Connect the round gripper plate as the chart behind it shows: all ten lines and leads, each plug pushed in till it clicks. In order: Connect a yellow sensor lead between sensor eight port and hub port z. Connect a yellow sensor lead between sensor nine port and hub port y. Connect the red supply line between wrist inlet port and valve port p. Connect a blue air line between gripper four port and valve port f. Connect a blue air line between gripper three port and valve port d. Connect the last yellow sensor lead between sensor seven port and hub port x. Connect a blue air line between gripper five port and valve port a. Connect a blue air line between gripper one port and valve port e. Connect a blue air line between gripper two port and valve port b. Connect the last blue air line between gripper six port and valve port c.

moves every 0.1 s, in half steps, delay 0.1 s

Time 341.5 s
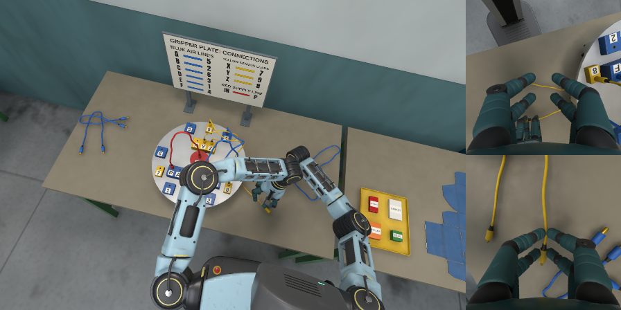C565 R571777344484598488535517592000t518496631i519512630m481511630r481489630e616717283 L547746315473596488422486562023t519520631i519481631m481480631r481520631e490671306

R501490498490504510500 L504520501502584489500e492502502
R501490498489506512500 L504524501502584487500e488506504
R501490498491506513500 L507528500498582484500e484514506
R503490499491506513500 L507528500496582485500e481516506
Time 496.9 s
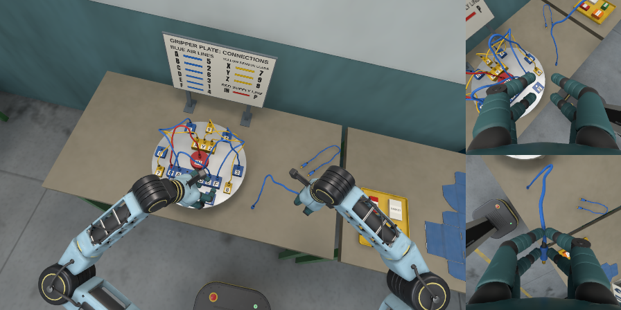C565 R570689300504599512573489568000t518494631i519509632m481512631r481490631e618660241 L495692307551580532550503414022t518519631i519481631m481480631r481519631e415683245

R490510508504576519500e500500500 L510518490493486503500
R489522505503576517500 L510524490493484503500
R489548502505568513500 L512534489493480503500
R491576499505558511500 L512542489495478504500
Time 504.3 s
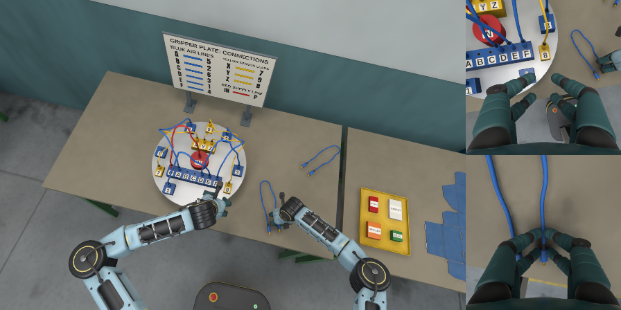C565 R571785302500600501600500508001t518491632i519509631m481512631r481489631e616703245 L505736308519589542590501457022t518519631i519481631m481480631r481519631e424693256

R505494496498500503500e504490501 L549564470534550521500
R507486497498500506500e511486498 L560576466539556521500
R508476498499500509500e516488494 L570582461538554519500e528540516
R513472499499500516500 L584586458534544518500e556550531
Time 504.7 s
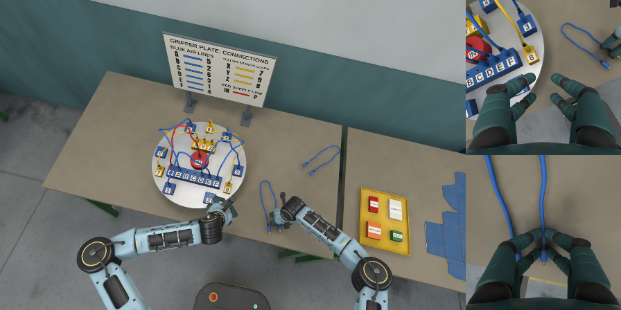C565 R572784302497600500600503508001t518491632i519509631m481512631r481489631e618701245 L514747304522582553573522435022t518519631i519481631m481480631r481519631e428699258

R519472501499500523500 L596584462524530519500e586558544
R526474501497500532500 L608570472506500519500e632562558
R532476503496498538500 L613552483489468517500e665556559
R534480504496498541500 L604528493473444511500
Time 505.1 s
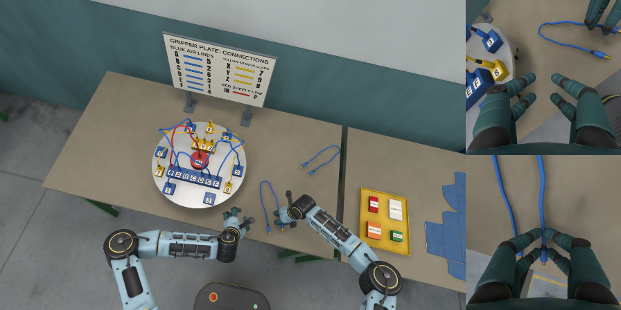C565 R575779302483598499598517508001t518491632i519509631m481512631r481489631e625702240 L530761298520578559561537430022t518519631i519481631m481480631r481520631e448710267

R532484503497498539500 L588510499464432507500
R528488502497498537500 L574498502458428501500
R523490501498498535500 L562496501457426495500
R523492501496500534500 L555498504457428488500e601506494
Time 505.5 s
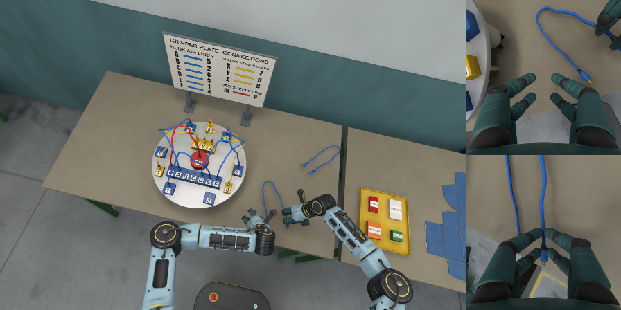C565 R580776303460592496591540509001t518492632i519509631m481512631r481489631e630705236 L545764299496590543584527452022t518519631i519481631m481480631r481520631e474714270

R522492500497500532500 L551502503460430485500
R523492501497500532500 L551510503460432480500
R522492500497498532500 L548522501463434480500
R519494501497498529500 L539536500469444479500
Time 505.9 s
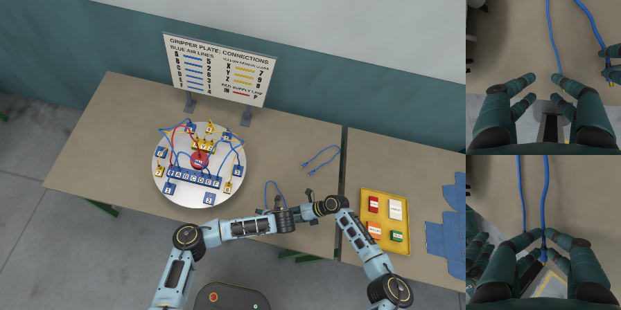C565 R584775303443582494581558508001t518492632i519509631m481512631r481489631e630709234 L555765299491598515599511488022t518519631i519481631m481480631r481520631e488715268

R514496500499498523500 L530546499477456480500
R507496500498500513500 L517546500487472487500
L508536498496486492500
L501520498
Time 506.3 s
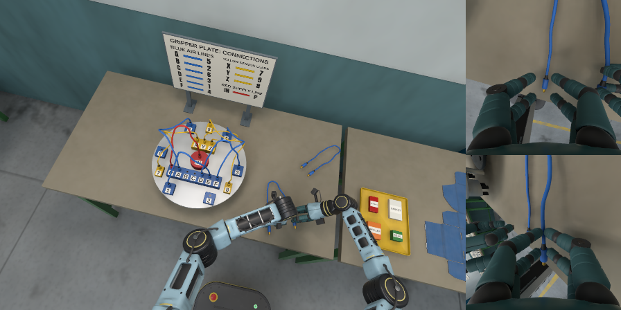C565 R587774304432573493573568508001t518492632i519509631m481512631r481489631e628711234 L560773299499600500599501512022t518519631i519481631m481480631r481520631e492718265

L498508499
hold
hold
hold
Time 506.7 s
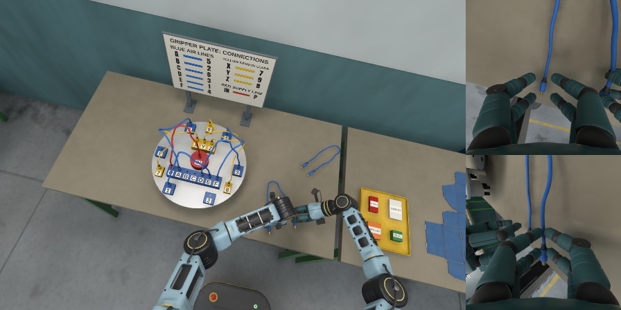C565 R587774304432573493573568507001t518492632i519509631m481512631r481489631e628711234 L561775299500600500599500513022t518519631i519481631m481480631r481520631e492719264

hold
hold
R497498498
R494498498 L496498499
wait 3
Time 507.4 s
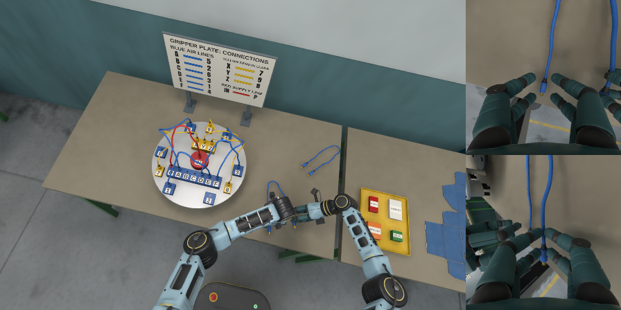C565 R586774304432573493573568507001t518492632i519509631m481512631r481489631e628711234 L560774299500600500599500513022t518519631i519481631m481480631r481520631e492719265

hold
L499504497500508500500
L499508497500518500500
L502518497501524498500
L502530497499526497500
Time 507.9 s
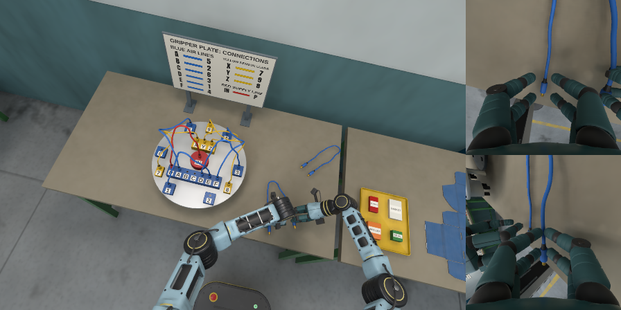C565 R586774304432573493573568507001t518492632i519509631m481512631r481489631e628711234 L561776299500600500600500505022t518519631i519481631m481480631r481520631e492719264

L501544496499520497500
L499550497500514500500
L498546499
L497536498
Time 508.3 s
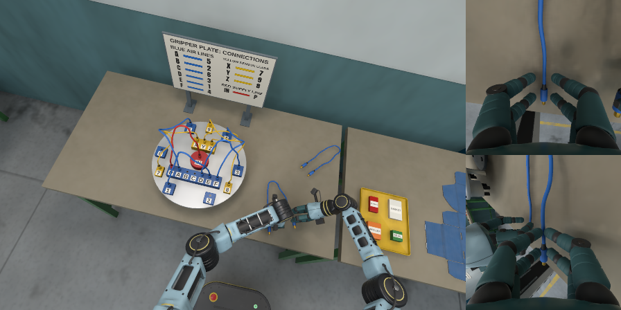C565 R586774304432573493573568507001t518492632i519509631m481512631r481489631e628711234 L561784299500600500600500495022t518519631i519481631m481480631r481520631e494721262

L497522498
Lt500501500
hold
hold
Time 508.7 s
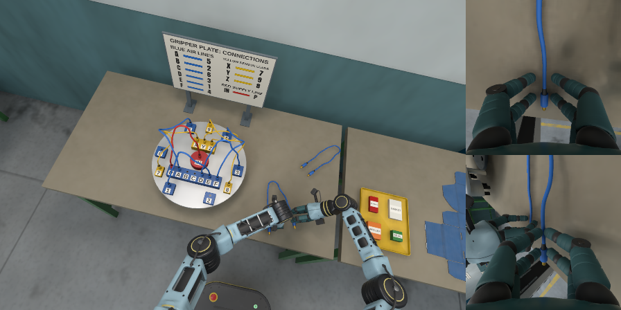C565 R586774304432573493573568508001t518492632i519509631m481512631r481489631e628711235 L561785299500600500600500495022t518519631i519481631m481481631r481520631e494721262

Lt500496500i500504500m500504500r500496500
hold
hold
Lt500496500i500504500r500496500
Li500504500m500504500
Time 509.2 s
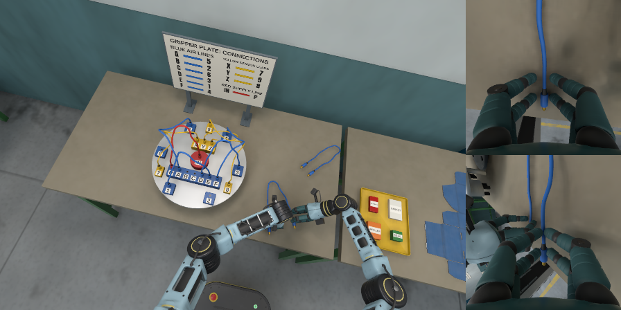C565 R586774304432573493573568508001t518492632i519509631m481512631r481489631e628711235 L561785299500600500600500495017t518516631i519483631m481482631r481517631e494721262

Lt500496501m500499501r500496501
Lt500496501i500504501
Lt500496500i500504500r500496500
Lt500495500i500504500m500499500r500495500
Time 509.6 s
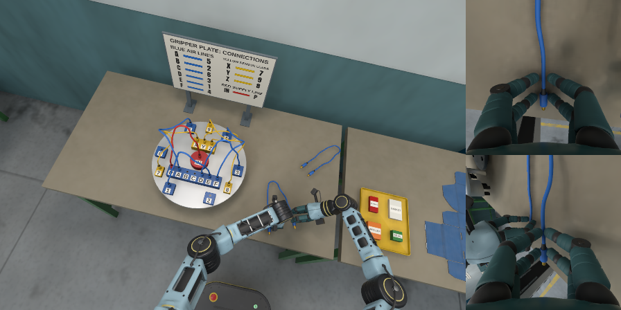C565 R586774304432573493573568508001t518492632i519509631m481512631r481489631e628711235 L562785299500600500600500494009t518512631i519487631m481482631r481514631e494721262

Lt500495500i500505500r500495500
Lt500495500
Lt500495500i500505500r500495500
Lt500494500i500505500r500495500
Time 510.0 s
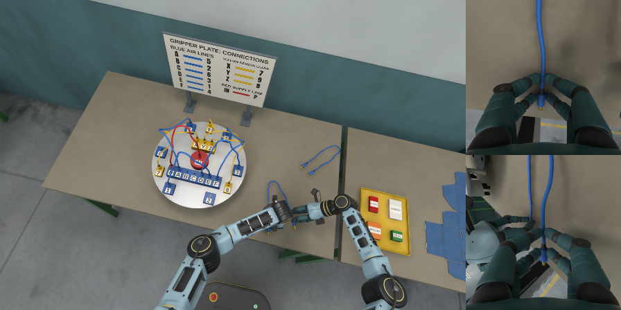C565 R586774304432573493573568508001t518492632i519509631m481512631r481489631e628711235 L562785299501600501600500495003t518509631i519489631m481481631r481510631e494721262

Li500506500r500495500
Lt500497499i500502499r500499500
Lt500489494i500516492m500515495r500486493
Lt500480489i500528484m500528488r500475485
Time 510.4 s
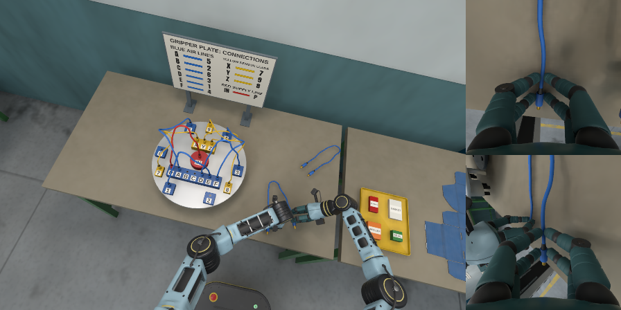C565 R586774304432573493573568508001t518492632i519509631m481512631r481489631e628711235 L562785299501600501600499494003t518508632i519489632m481480631r481508632e494721262

Lt500475485i500536477m500535481r500467477
hold
hold
L494514498r500469478
Le510518482
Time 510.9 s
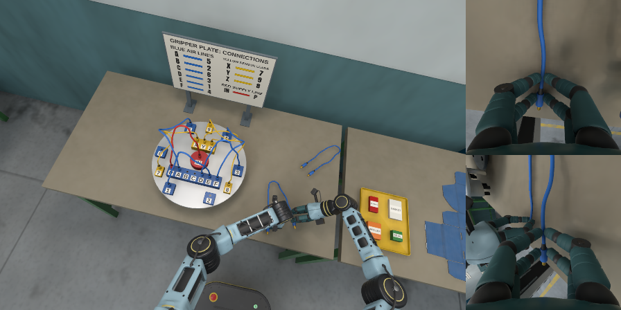C565 R586774304432573493573568508001t518492632i519509631m481512631r481489631e628711235 L562785299501600501600499494002t518507631i519490631m481483631r481506631e494721262

Le516532470
Le523540460
Le528536456
R498498499 L494512498e528530459
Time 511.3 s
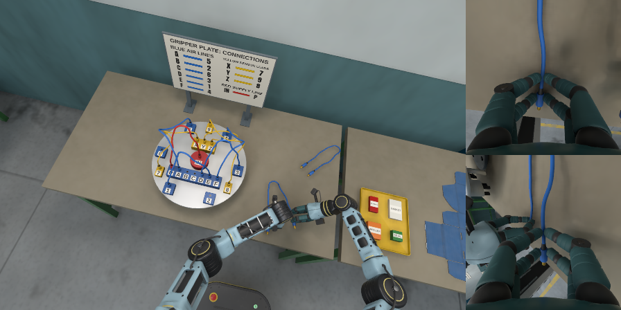C565 R586774304432573493573568508001t518492632i519509631m481512631r481489631e628711235 L562785299501600501600499494001t518507631i519490631m481483631r481506631e497727257

R498492499 L494502498e519518472
R498486499 L492486497
R498472499502500497500 L492458497500502500500
R499458494505500489500 L489430498505508496500
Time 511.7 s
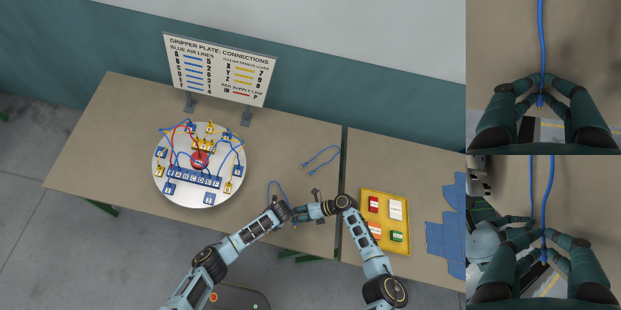C565 R586773304433573493573568507001t518492632i519509631m481512631r481489631e629710234 L561784299500600500600500494001t518507631i519490631m481483631r481506631e498730253

R502448489513498467500 L481424496516522491500
R507446486520498446500e545432484 L471430497525536485500
R507448486528496434500e540428484 L462442496531546480500
R507450483533494430500e531432487 L457450495531550475500
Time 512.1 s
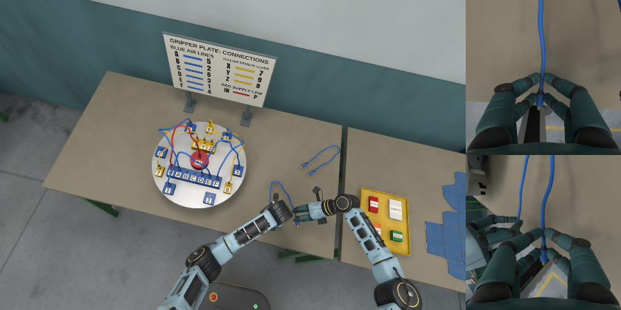C565 R588765303451587499586549513001t518492632i519509631m481512631r481489631e637700231 L558772299508599510598495480001t518507631i519490631m481483631r481506631e488734254

R507454483536492430500e519440494 L456456494529550471500
R505454482539490432500 L453458495527550470500
R497454479546484437500 L447456493529548464500
R492454476550478444500 L438454492530546460500
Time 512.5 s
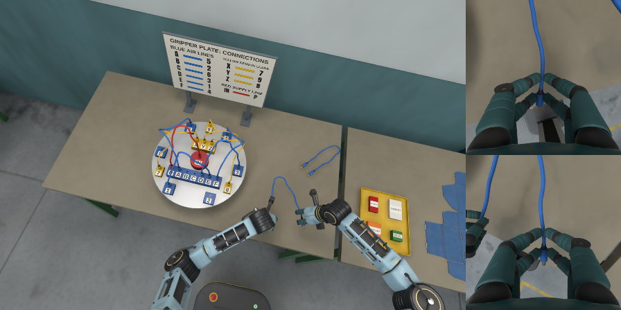C565 R590757300490598519597506524001t518492632i519509631m481512631r481489631e641690229 L551764298529593522585485450001t518507631i519490631m481483631r481506631e469739250

R483452472554468459500 L427452489531540454500e370520436
R474452468555460479500 L420452486534532450500
R463452465555452501500 L412452484534524446500
R456456465551448520500 L410454480535516444500
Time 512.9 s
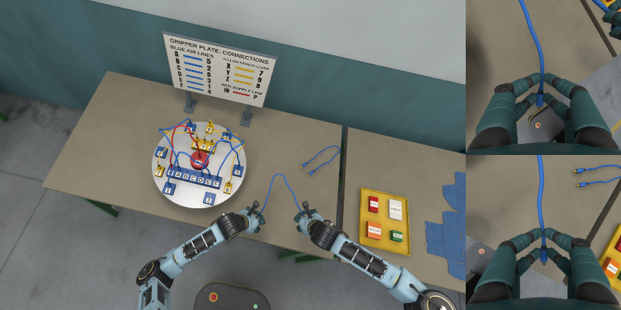C565 R587748296503587550589474538000t518492632i519508631m481512631r481489631e646688221 L539755297559575529566476428001t518507631i519490631m481483631r481506631e446742237

R452460467543446539500e548510402 L410458480533508445500
R451464469534446550500e542504403 L413464479532500446500
R454468476525450556500 L420468482528494451500
R456472482519458554500 L428474485525490459500
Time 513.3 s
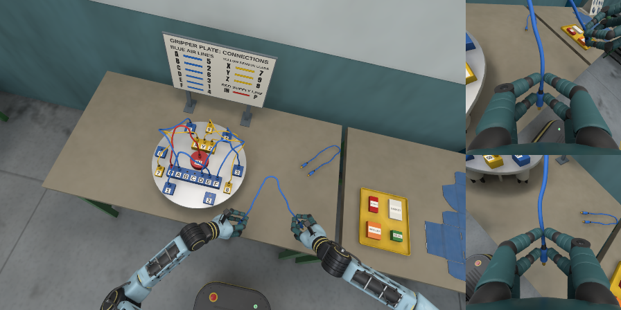C565 R578741291467568565578481559000t518492631i519508631m481512631r481489631e654689205 L524748293581546537553471420001t518507631i519490631m481483631r481506631e426736217

R463478490513466548500 L439480490521488466500
R467484495511474541500 L447484493516486472500
R470486499507480536500 L453488497516486477500
R470488501506482531500 L456490497515486481500
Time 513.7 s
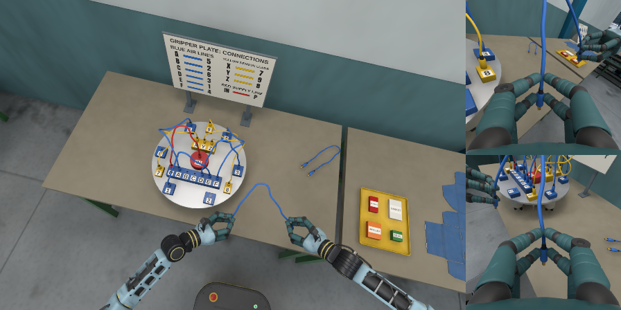C565 R570737289438550560568496573000t518492631i519508631m481512631r481489631e655689202 L514744292585524547552470420001t518507631i519490631m481483631r481506631e422732203

R471490504505484528500 L458492498514484483500
R469492506505486525500 L458492498514482483500
R459492506505484528500 L454492500516478484500
R447490510505482532500 L446492504517472485500
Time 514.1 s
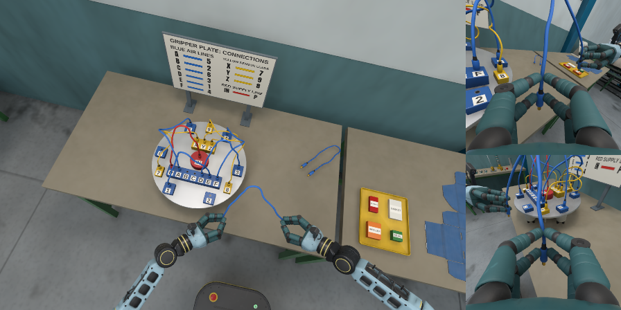C565 R564735290425537554560505580000t518492631i519508631m481512631r481489631e653696204 L507742292582511556557471423001t518507631i519490631m481483631r481506631e428736191

R429492519505478535500 L431492513522458489500
R411494531505476535500 L419494523524444492500
R398500540507480529500 L417498530523434501500
R394504546510484521500 L422500536519428508500
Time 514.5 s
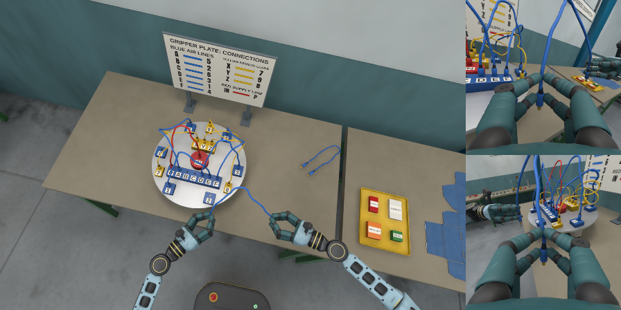C565 R551734294412520544546514588000t518492631i519508631m481512631r481490631e645713212 L494740295565498576573477436001t518507631i519490631m481483631r481506631e444741177

R389510550512492515500 L429498544514426515500e525502488
R386512551515500513500 L437492547510426517500
R385518548519510511500 L446490548505430521500
R389520546524516507500e398564532 L452494545497434522500
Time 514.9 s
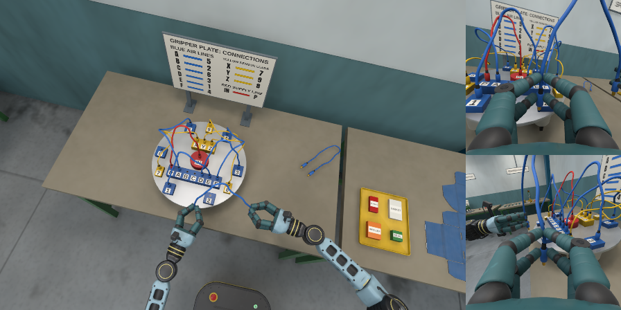C565 R532735303409507540541511591000t518492631i519508631m481512631r481490631e628726223 L482739304528494596595488472000t518507631i519490631m481483631r481506631e440740180

R408520536524520504500 L464496538491446520500
R432516526519520501500 L478498529489460517500
R461508512512514501500 L492496516493476510500
hold
